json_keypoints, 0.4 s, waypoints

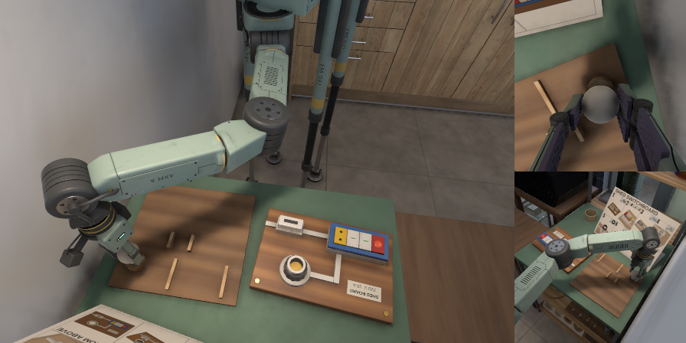R 867 2 851, 0 0 -100, -1 -100 0, 42. Base. Camera 947 376 1476, -52 -30 -80, -49 87 -1
{"arm": {"points": [866.3, 1.8, 971.3, 866.9, 32.9, 851.3, 866.4, -29.3, 851.3]}, "base": [0.0, 0.0, 0.000]}

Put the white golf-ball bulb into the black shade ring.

{"arm": {"points": [859.2, 15.6, 1042.0, 856.7, 43.6, 922.0, 862.6, -12.5, 922.1]}, "base": [-0.2, 0.1, 0.000]}
